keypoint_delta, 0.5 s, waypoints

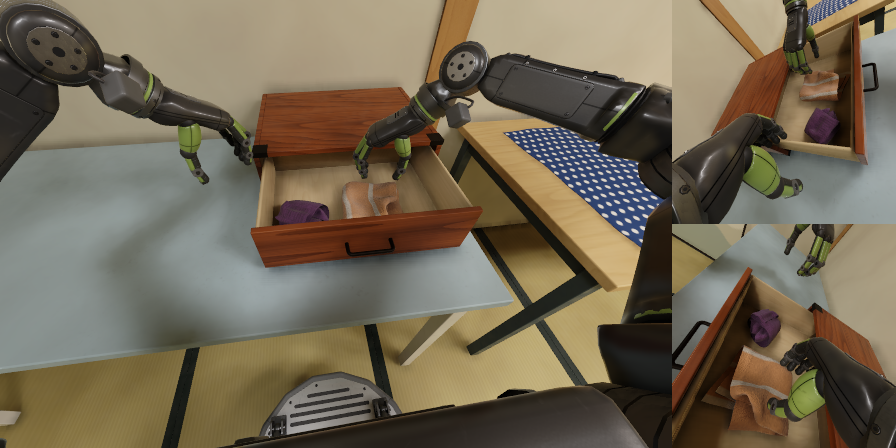R 97 322 424, 0 100 -1, -99 0 15, 52, tips 15 13 124, 21 81 125, 4 80 125, -13 81 121, -28 83 109. L -198 257 358, 0 100 0, -70 0 -71, 66, tips 15 -6 125, 21 -87 126, 4 -87 125, -13 -87 122, -28 -90 109. Base. Head -8 49. Camera 465, 0 76 65, 100 0 0

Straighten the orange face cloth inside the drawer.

R581506503500499484499499516t500500500i501501500m500500500r500500500l500500500 L500500500497500497504500503t500500500i500500500m500500500r500500500l500500500 B500500500
